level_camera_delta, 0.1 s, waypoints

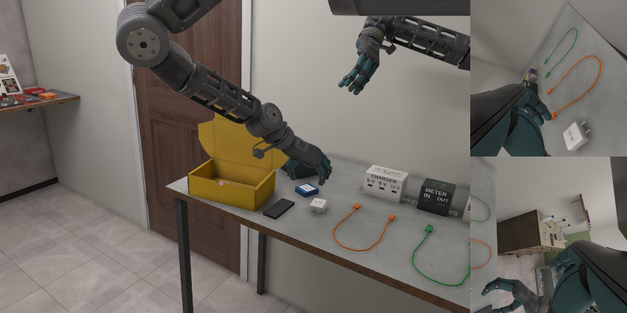R 304 183 957, -58 81 -5, 1 -6 -100, 96, tips 15 -12 123, 21 106 124, 4 106 125, -13 107 122. L 200 427 898, 18 89 43, -94 2 34, 62, tips 15 -9 125, 21 -85 126, 4 -86 125, -12 -86 122. Base. Camera 539, 0 37 93, 100 0 0

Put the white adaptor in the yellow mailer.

R500499501502499500500r500500500 L534510502506514501500t500500500i500500500m500500500r500500500 B500500500
